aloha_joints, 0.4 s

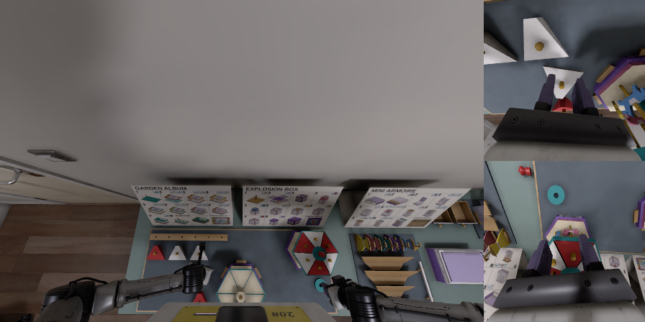R joints -2 74 -91 130 -4 -55 78, 22 -337 215, 0 0 -100, -25 97 0, 48. L joints -3 40 -84 105 2 -65 -112, 56 174 85, 0 0 -100, -28 -96 0, 31. Torso joints 701. Base. Head 0 69. Camera 216 0 995, 36 0 -93, 0 -100 0
[-0.049, 0.706, -1.460, 1.838, 0.029, -1.132, -1.953, 0.33, -0.042, 1.298, -1.582, 2.262, -0.063, -0.964, 1.354, 0.51, 0.701, 0.000, 0.000, 0.000, 0.001, 1.198]

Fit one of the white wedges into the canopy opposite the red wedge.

[-0.049, 0.696, -1.462, 1.809, 0.019, -1.113, -1.951, 0.33, -0.042, 1.298, -1.582, 2.262, -0.063, -0.963, 1.354, 0.51, 0.701, 0.000, 0.000, 0.000, 0.001, 1.198]
